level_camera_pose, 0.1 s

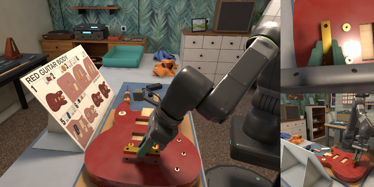R 5 375 381, -46 89 7, 14 -1 99, 17. Camera 471, 0 47 88, 100 0 0
R501594345454589507514499599017

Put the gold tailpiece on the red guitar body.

R501597344454589506513500599000
